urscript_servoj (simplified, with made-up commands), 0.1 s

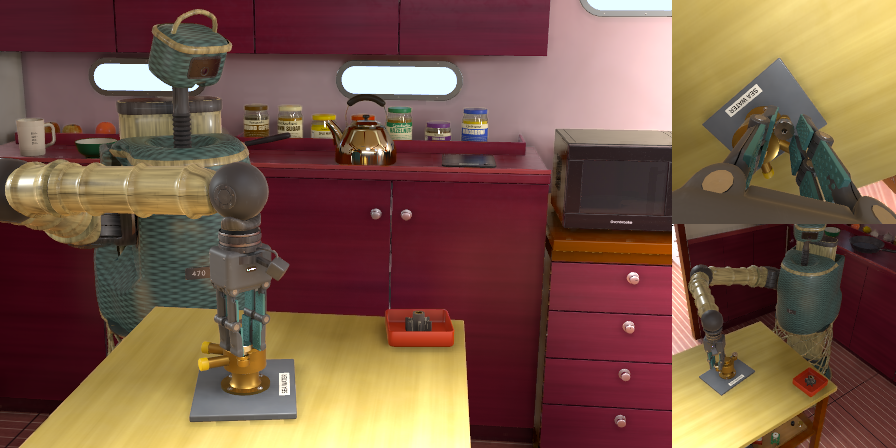R joints 111 22 79 70 109 94 -153, 884 -53 114, 0 0 -100, 34 -94 0, 27. Torso joints 398. Base. Camera 2112 -328 610, -92 32 -24, 33 94 0
servoj([1.9382, 0.3796, 1.3848, 1.2251, 1.9090, 1.6462, -2.6638])
rq_move(193)
set_torso([0.398])
set_base([0.000, 0.000, 0.0000])

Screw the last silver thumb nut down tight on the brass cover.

servoj([1.9325, 0.3815, 1.3955, 1.2257, 1.9011, 1.6509, -2.7938])
rq_move(223)
set_base([0.000, 0.000, 0.0006])
